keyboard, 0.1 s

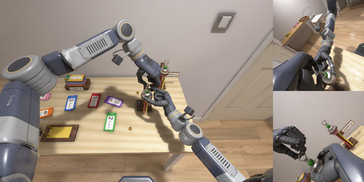R 54 456 370, -93 -1 37, 37 1 93, 23, tips 16 20 125, 17 71 125, 7 45 63, -10 43 56, -22 42 51. L 50 404 375, -1 100 1, -92 -1 38, 5, tips 17 -32 107, 18 -61 108, 6 -43 74, -10 -40 66, -22 -39 60. Base. Head 0 49. Camera 655, 0 76 65, 100 0 0

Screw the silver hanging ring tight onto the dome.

R> x15 L> a1 r2 q10
